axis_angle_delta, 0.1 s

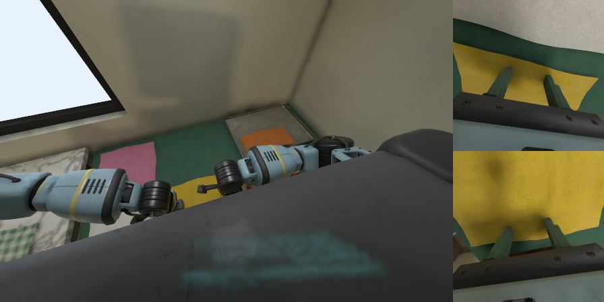R 292 -83 18, 0 -1 -100, 100 3 0, 58. L 290 114 17, 1 0 -100, 100 2 1, 58. Base. Camera 115 -21 608, 56 -17 -81, -29 -96 0

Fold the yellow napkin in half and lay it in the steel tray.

right position: 0.0 0.0 -0.5; rotation: 0.11 -0.16 -0.98 0.2
left position: 0.0 0.0 -0.5
base: 0.0 0.0 0.0
